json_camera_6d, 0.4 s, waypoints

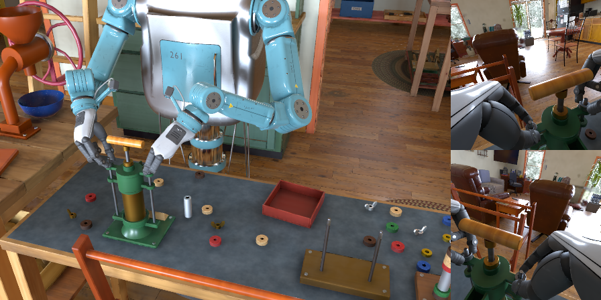R -295 26 1077, 51 81 29, -30 48 -82, 5, tips 15 32 124, 16 60 125, 7 44 68. L -185 44 1048, -50 65 57, 29 -49 82, 5, tips 15 -32 124, 16 -59 126, 7 -44 68. Base. Camera 788, 0 -86 -51
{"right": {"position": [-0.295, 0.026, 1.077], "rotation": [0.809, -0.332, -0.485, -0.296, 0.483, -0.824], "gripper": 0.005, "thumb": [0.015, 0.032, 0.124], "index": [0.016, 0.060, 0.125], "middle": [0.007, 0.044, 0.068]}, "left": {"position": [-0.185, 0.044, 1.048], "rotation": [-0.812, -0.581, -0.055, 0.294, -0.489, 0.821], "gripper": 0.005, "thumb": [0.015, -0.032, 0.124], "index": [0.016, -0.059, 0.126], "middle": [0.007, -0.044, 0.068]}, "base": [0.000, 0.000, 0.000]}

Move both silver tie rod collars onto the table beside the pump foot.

{"right": {"position": [-0.295, 0.016, 1.071], "rotation": [0.809, -0.332, -0.485, -0.296, 0.483, -0.824], "gripper": 0.000, "thumb": [0.016, 0.041, 0.122], "index": [0.017, 0.050, 0.122], "middle": [0.007, 0.044, 0.064]}, "left": {"position": [-0.185, 0.033, 1.041], "rotation": [-0.812, -0.581, -0.055, 0.294, -0.489, 0.821], "gripper": 0.000, "thumb": [0.016, -0.042, 0.121], "index": [0.017, -0.048, 0.122], "middle": [0.007, -0.044, 0.063]}, "base": [0.000, 0.000, 0.000]}
